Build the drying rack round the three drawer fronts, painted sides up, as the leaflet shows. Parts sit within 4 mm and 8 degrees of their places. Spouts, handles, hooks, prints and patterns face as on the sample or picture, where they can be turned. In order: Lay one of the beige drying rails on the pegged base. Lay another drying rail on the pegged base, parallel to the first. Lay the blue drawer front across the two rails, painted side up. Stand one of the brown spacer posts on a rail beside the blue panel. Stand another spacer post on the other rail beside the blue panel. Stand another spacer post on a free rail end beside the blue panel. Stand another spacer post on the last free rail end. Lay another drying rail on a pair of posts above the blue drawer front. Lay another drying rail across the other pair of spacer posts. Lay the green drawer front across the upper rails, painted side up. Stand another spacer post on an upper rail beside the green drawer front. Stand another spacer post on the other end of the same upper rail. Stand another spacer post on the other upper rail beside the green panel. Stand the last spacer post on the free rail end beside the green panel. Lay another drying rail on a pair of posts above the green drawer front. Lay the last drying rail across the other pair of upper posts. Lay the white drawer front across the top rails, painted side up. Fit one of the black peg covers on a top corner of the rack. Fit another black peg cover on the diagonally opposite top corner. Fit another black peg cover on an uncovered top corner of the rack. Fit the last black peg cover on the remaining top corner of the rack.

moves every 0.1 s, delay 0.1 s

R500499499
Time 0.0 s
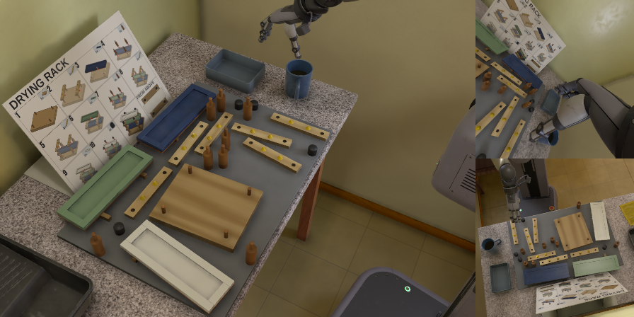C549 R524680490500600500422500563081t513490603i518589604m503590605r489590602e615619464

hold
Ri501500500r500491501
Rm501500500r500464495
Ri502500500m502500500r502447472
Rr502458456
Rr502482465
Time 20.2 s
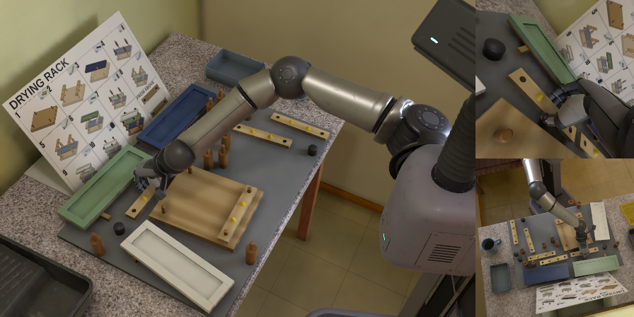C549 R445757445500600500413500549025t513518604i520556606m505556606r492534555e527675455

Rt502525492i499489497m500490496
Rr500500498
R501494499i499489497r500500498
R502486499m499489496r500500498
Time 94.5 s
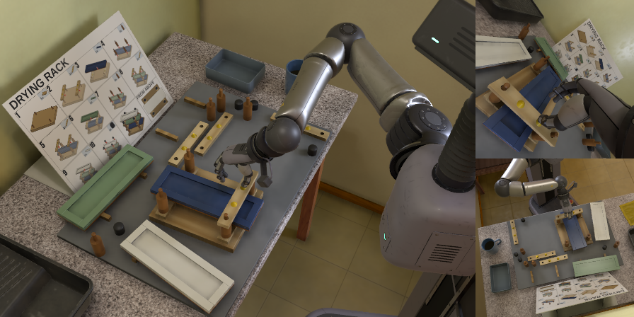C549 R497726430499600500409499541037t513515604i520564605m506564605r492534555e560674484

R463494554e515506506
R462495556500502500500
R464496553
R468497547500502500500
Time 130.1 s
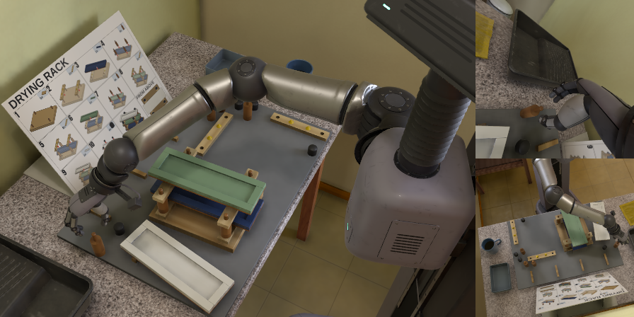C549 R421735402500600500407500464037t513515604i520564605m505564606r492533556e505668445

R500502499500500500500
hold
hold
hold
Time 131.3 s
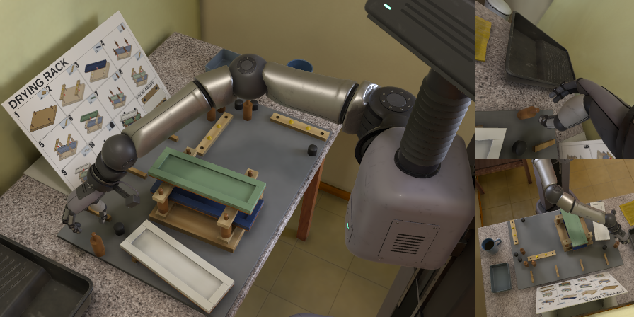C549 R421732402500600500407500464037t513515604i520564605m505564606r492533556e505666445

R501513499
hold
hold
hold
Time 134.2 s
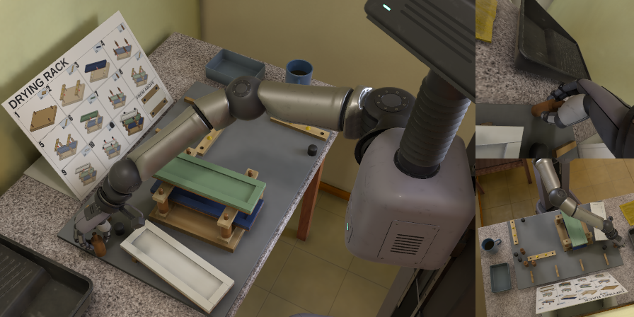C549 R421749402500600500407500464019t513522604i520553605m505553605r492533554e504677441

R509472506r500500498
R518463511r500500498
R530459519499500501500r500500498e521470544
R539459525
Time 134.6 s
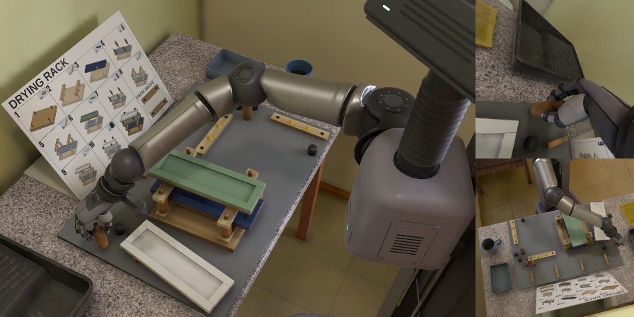C549 R424741405500600500407500464019t513522604i520553605m506553605r492533551e506671446

R544461529t501519494i499492497m499489496r500500498
R545461530t501521493i498490497m499488495r500500498
R546462530500500500500t502523491i498489496m499487494r500501498
R546463529
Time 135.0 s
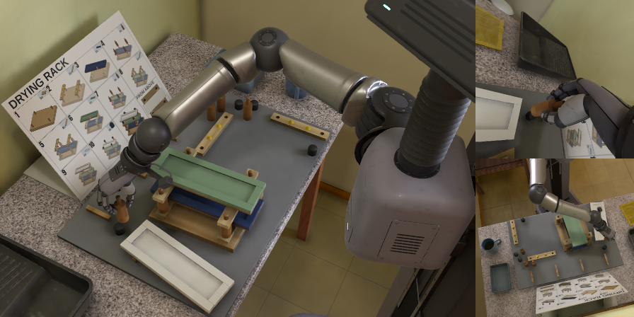C549 R437728414499600499407499464018t513522604i520553605m506553605r492534549e516662462

R544467528500501500500t502523492r500501499e548489537
R540471526r500501499
R533481522
R526492517500500500500
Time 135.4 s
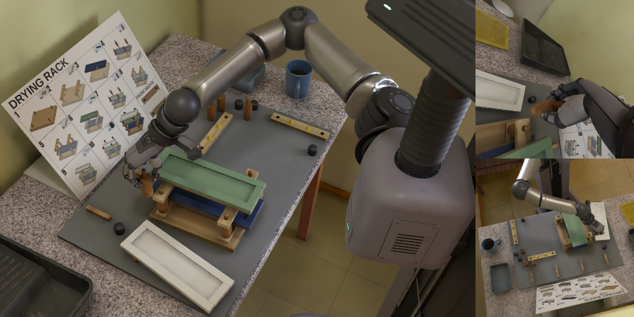C549 R451718423498600499406498465018t513522604i520553605m506552605r492535548e531657474

R517504510t501520493i499492497m499489495r500501499
R509511505t501516495i499494498m499491496
R503510501
hold
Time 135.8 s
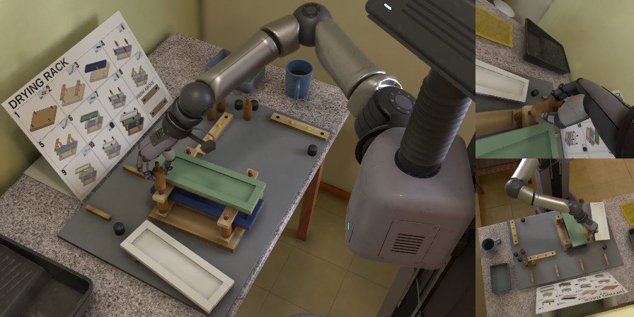C549 R457719427498600499406498465018t513522604i520553605m505553605r492536547e538658478

R500502499
hold
hold
R500501498502500501500
R499503498504500501500
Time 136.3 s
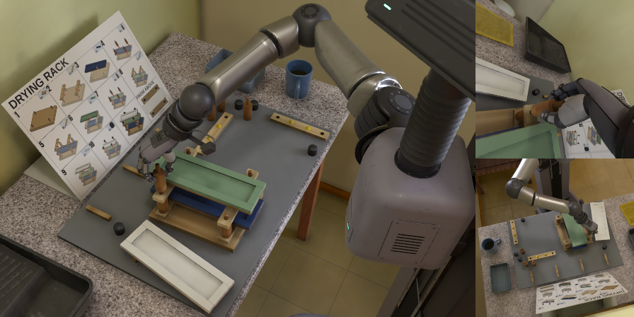C549 R457720427498600499406498465018t513522604i520553605m505553605r492536546e538658478

R499505498
R499507499
R500509499
R500509499
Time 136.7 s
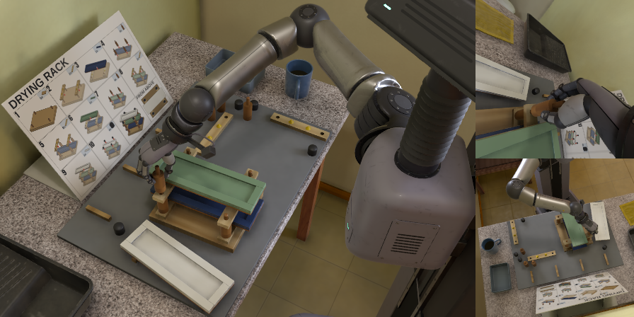C549 R456722427497600502406498465018t513522604i520553605m505553605r492536546e537658477

R500509499
R501510499t500516496m500490496
R501510499t500518495i499492498m500489496
R501509499t500521493i498491497m500488494
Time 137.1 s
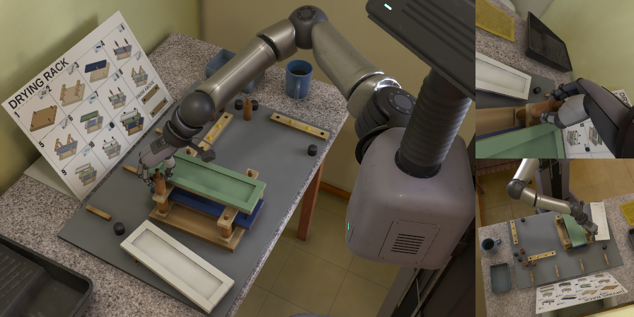C549 R456724427497600503406498465018t513522604i520553605m505552605r492536546e536659477

R500507499t501524492i498490497m499487494
hold
Ri499491497
Rt503523492
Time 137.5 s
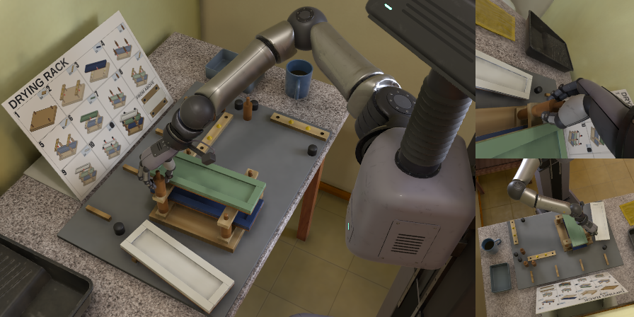C549 R456726427497600503406498465018t512522604i520552605m504552605r492536546e536659477

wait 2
Rt501512497i499495499m500493497
R501502499t499500500i499500500m500499500
Rt500499500i500501500m500501500
R501501500t500498500i500503500m500503500
Rt500497500i500504500m500504500
R500498499t500493500i500509500m500510500r500499502
R500491499t501495500i500508500r500498505
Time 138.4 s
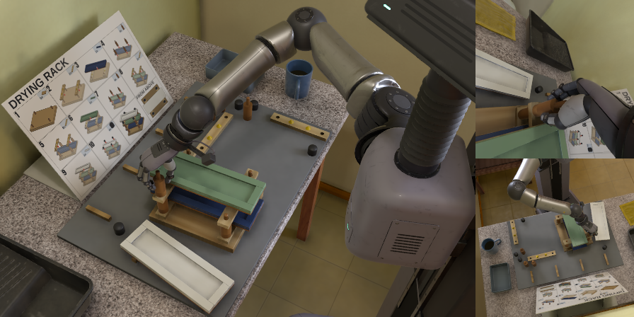C549 R456727427497600503406498465024t511519604i520555605m504556605r492536546e536660477

R500481499m501505500r500498506
R501466499r500499505
R501455500r500500504e509488503
R502456502
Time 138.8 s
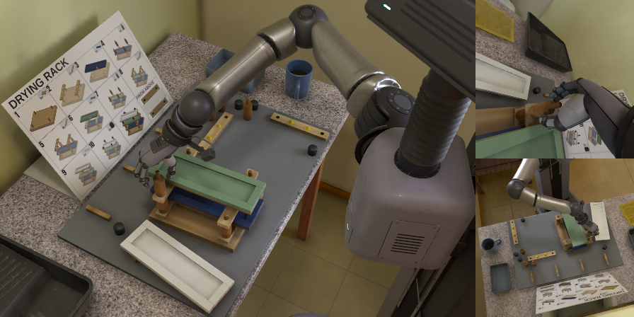C549 R456722427497600503406498465036t512515604i520563605m505564605r492534552e537658477

R503466505
R505480515r500500501
R508492525
R512501538
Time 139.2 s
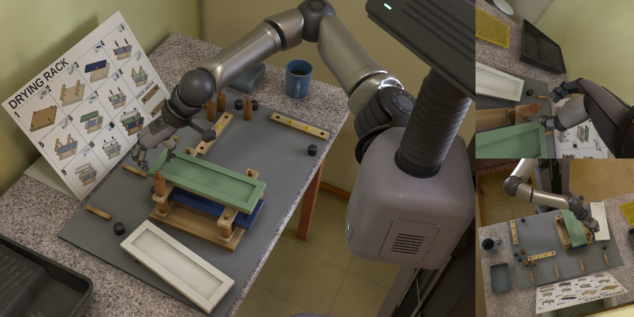C549 R457710429497600503406498465037t512514604i520563605m505564605r492534555e540655478

R515509548
R518514556500500499500
R519516561
R519517564
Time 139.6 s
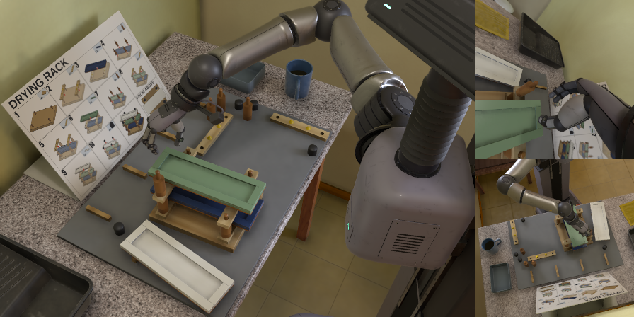C549 R461712443497600502406498465037t512514604i520563605m505564605r492534555e550658482

R520517565499500499500
R520517565
R520517565
R520517565
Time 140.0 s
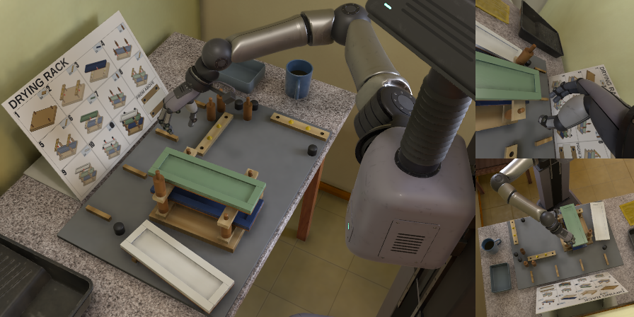C549 R467717464498600501406499465037t512514604i520563605m505564605r492534555e561663485

R520517566500499499500
R520517566
R520517565
R520517565
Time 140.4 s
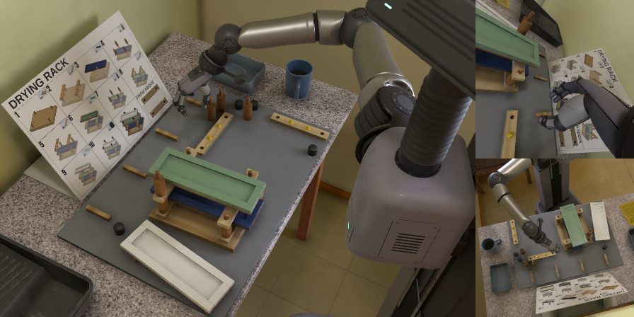C549 R474723485499600500407499464037t512514604i520563605m505564605r492534555e567665485

R519517563500500500500
R516519555
R513521543
R508522527
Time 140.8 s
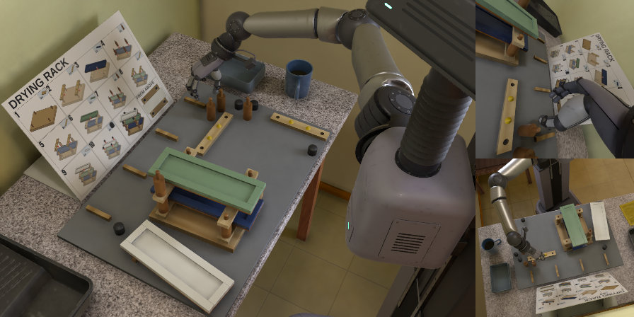C549 R480729506499600500407499464037t512514604i520563605m505564605r492534555e565666485

R504521513e488506498
R501515504e492506499
Re496505499
hold
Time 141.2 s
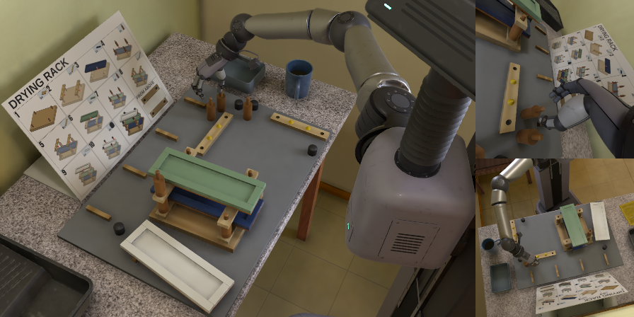C549 R482736513499600500407499464037t512514604i520563605m505564605r492534555e561667485

hold
hold
hold
R501506499
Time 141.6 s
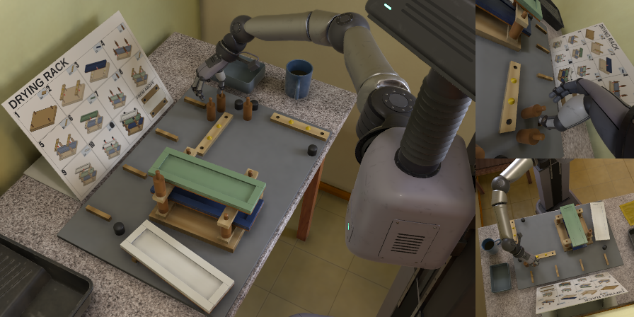C549 R482737513499600500407499464037t512514604i520563605m505564605r492534555e561668485

R501514499
R501523499500500499500
R500528499
R500528499
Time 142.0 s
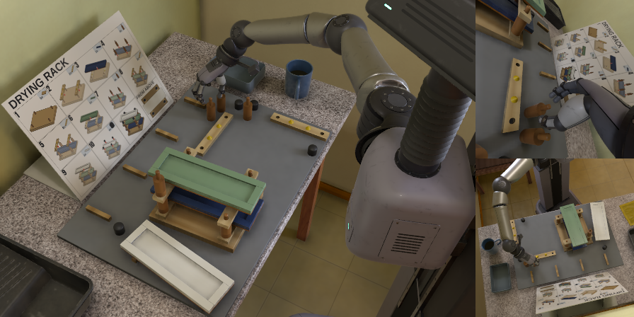C549 R482742513500600500407500464037t512514604i520563605m505564605r492534555e560669485

R500524499
R500516499
hold
hold
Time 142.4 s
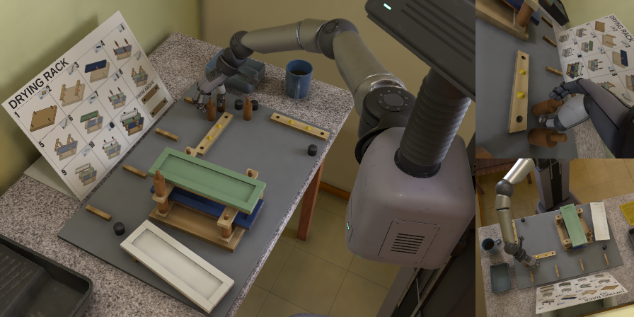C549 R482749513500600500407500464037t512514604i520563605m505564605r492534555e556671484

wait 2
Rt500504500i500496500m500496500
Rt500505500i500495500m500495500
Rt500505500m500495500
Rt500504500i500496500m500495500
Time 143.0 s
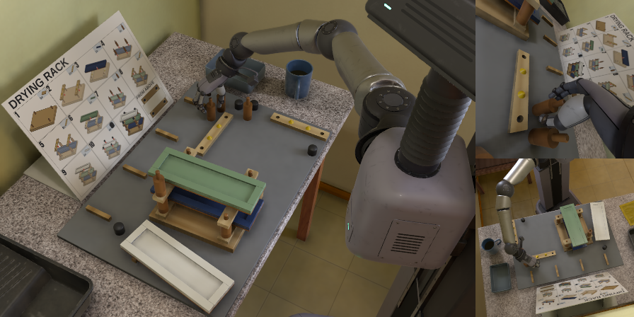C549 R482750513500600500407500464031t512517604i520560605m505561605r492534555e555672484

Rt500504500i500496500m500495500
Ri500496500m500495500
Rt500504500i500496500m500495500
Rt500499500i500495500m500499500
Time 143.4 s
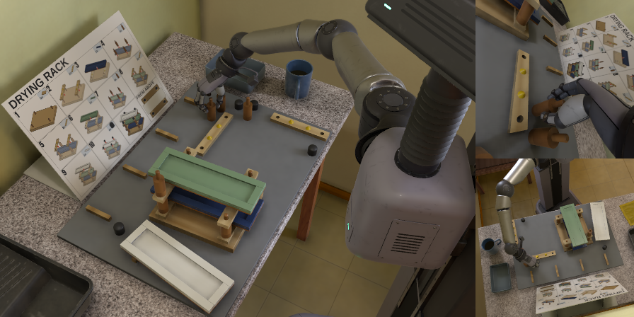C549 R482750513500600500407500464022t512521604i520556605m505555606r492534555e555672484

Rt500504500i500499500m500497499
Rt501514496i499496498m500494497r500500498
Rt502523493i498492497m500490496
Rt503524491i498489496m499488494r500500497
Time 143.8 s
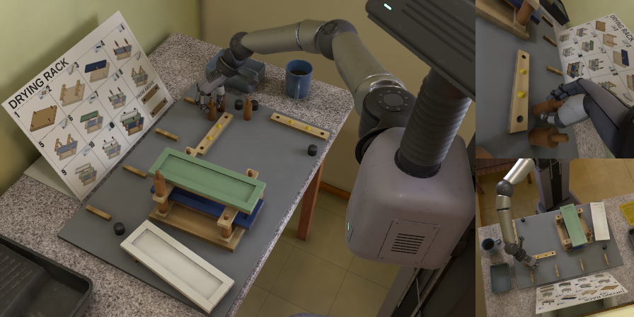C549 R482750513500600500407500464020t512521605i520554605m505553606r492534555e555672484

R501498499i498488496m499487494
R501492498t502523492r500500498
R500483497r500500498
R499468492r500500498
